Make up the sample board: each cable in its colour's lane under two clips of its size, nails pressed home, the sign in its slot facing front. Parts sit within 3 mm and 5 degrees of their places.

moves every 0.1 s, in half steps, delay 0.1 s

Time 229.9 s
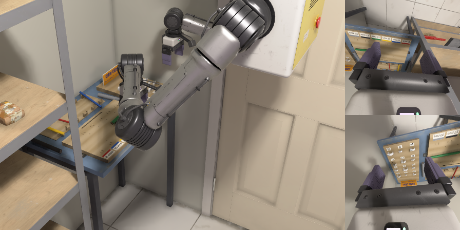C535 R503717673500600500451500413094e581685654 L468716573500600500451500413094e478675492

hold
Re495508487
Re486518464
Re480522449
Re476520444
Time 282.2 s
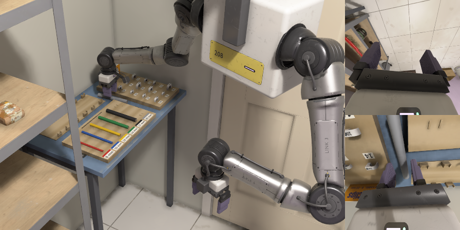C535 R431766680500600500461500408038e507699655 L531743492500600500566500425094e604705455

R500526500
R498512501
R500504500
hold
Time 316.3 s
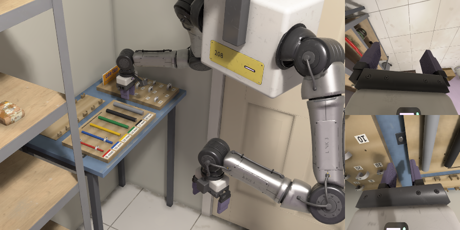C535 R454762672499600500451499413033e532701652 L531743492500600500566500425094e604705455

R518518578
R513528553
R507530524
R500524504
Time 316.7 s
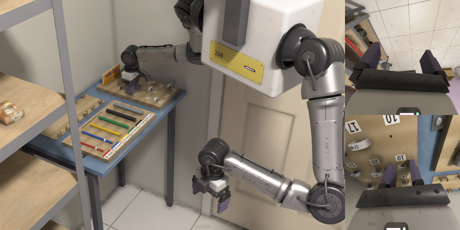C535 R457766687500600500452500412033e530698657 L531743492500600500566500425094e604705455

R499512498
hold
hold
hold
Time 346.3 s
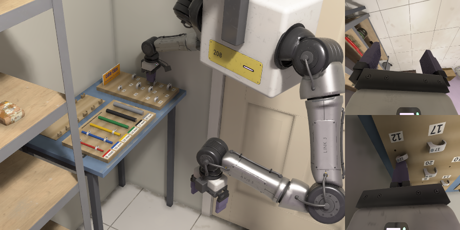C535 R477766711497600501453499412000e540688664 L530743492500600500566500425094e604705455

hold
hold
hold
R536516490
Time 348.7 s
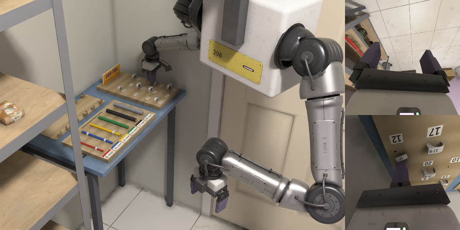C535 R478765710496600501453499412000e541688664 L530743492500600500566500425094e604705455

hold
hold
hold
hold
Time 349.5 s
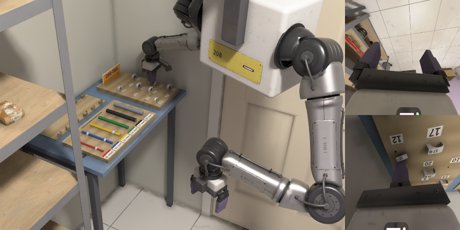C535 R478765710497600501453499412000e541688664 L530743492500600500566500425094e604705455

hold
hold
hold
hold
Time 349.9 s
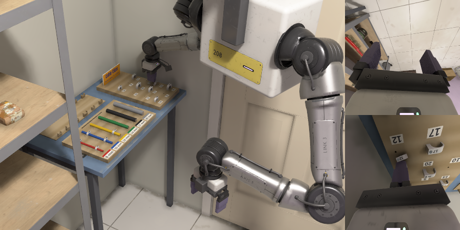C535 R478765710497600501453499412000e541688664 L530743492500600500566500425094e604705455

hold
hold
hold
hold
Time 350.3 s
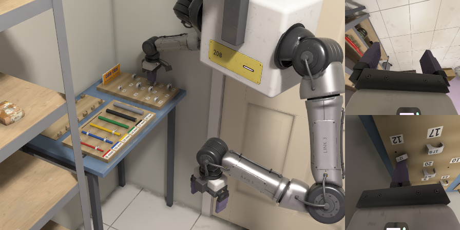C535 R478765710497600501453499412000e541688664 L530743492500600500566500425094e604705455

hold
hold
hold
hold
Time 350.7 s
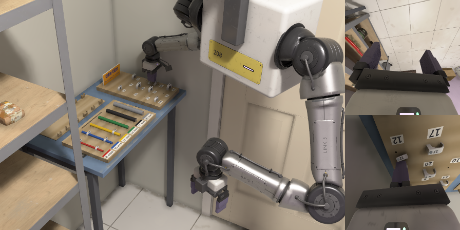C535 R478765710497600501453499412000e541688664 L530743492500600500566500425094e604705455

hold
hold
hold
hold
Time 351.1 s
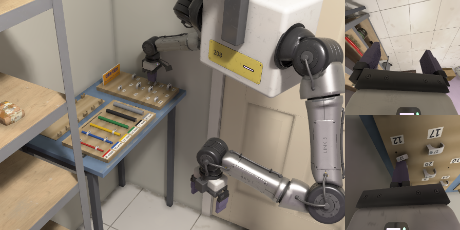C535 R479765710497600501453499412000e541688664 L530743492500600500566500425094e604705455

hold
hold
hold
hold
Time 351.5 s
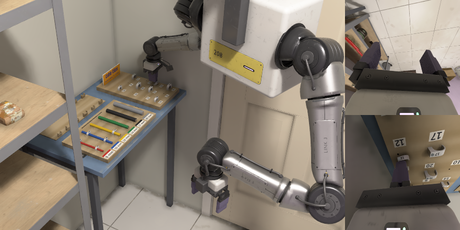C535 R480765710498600501453500412000e541687664 L531743492500600500566500425094e604705455

hold
hold
hold
hold
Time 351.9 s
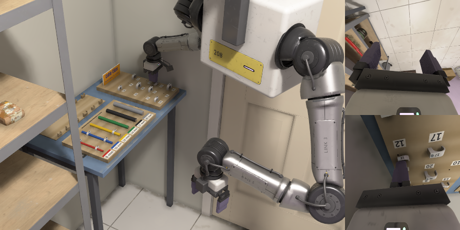C535 R480765710498600501452500412000e542687664 L531743492500600500566500425094e604705455

hold
hold
hold
hold
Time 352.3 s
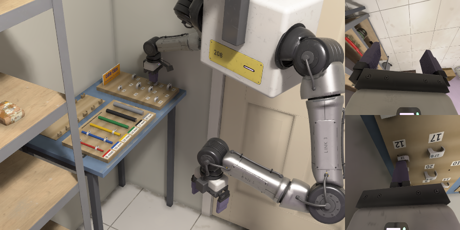C535 R480765710499600501452500412000e542687664 L531743492500600500566500425094e604705455

hold
hold
hold
hold
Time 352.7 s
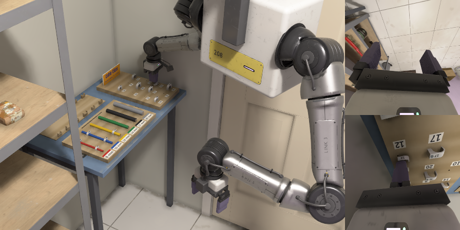C535 R480766710499600500452500412000e542687664 L531743492500600500566500425094e604705455

hold
hold
hold
hold
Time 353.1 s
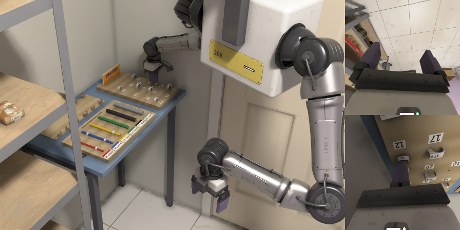C535 R481766710499600500452500412000e542687664 L531743492500600500566500425094e604705455

R508508498
R503498501
R501490502
R500486500501500502536
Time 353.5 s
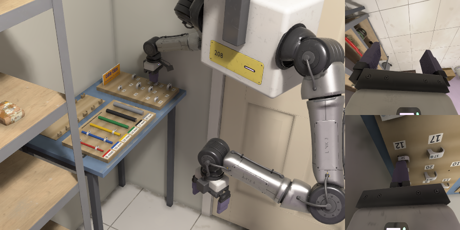C535 R481765710500600500452500412000e541687664 L531743492500600500566500425094e604705455

R496488498506500510500
R498494497511500519500
R502498496514498524500
R501498495515498526500
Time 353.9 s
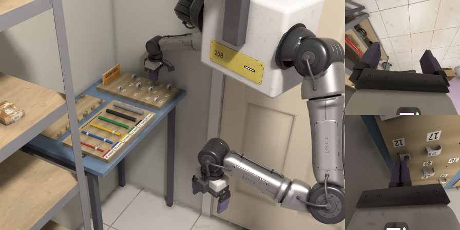C535 R481763709491599505452500412006e545687663 L531743492500600500566500425094e604705455

R500496496515498526500
R500496496513500527500
R500496496513500527500
R501498495514498524500
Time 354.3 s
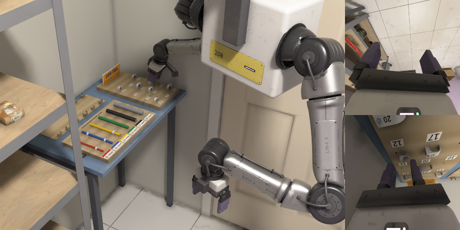C535 R481762709472595516453500412036e554690656 L531743492500600500566500425094e604705455

R501498497509498516500
hold
hold
hold
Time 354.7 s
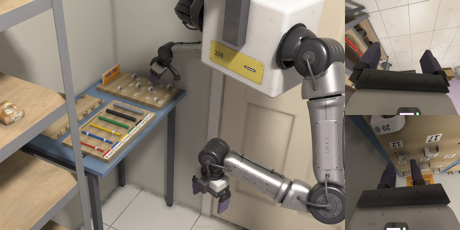C535 R481762708463591520453501412036e558691651 L531743492500600500566500425094e604705455

R501500497493504492496
R502498496486506480500
R501498495477510465500
R501500495471514454500
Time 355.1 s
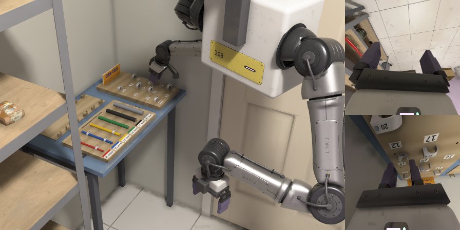C535 R481762707472595515451500413032e557690654 L532743492500600500566500425094e604705455

R503504494475512457500
R503506494482508469500
R502506496491504484500
hold
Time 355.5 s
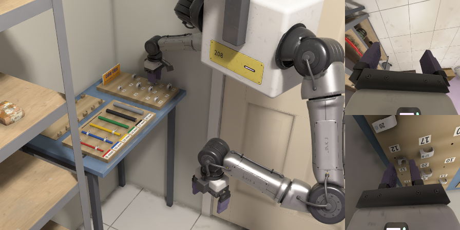C535 R482762706499600500444499417032e546687662 L531743492500600500566500425094e604705455

hold
hold
R502514499500502500500
R502528496
R502532496500502500500
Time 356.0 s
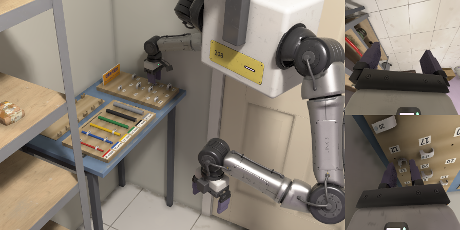C535 R482764706500600500444500417032e544688663 L531743492500600500566500425094e604705455

R502524499
R501512502
hold
hold
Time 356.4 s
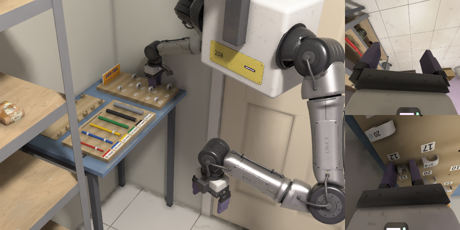C535 R482769706500600500443500418032e543690661 L531743492500600500566500425094e604705455

R499500498500500500468
hold
hold
hold
hold
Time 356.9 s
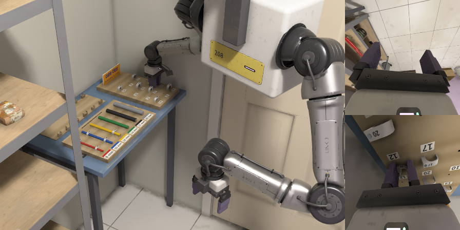C535 R482769706500600500443500418022e543690661 L531743492500600500566500425094e604705455

hold
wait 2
R500488500
R501478497
R495470484
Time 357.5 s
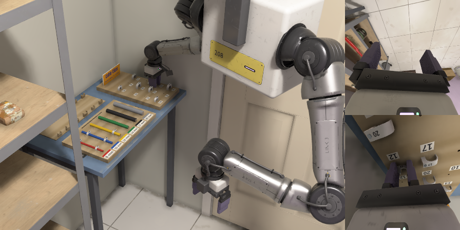C535 R482768705500600500443500418021e543689662 L531743492500600500566500425094e604705455

R490470464
R482478434500498500500
R475490410e519522473
R470498397500498500500
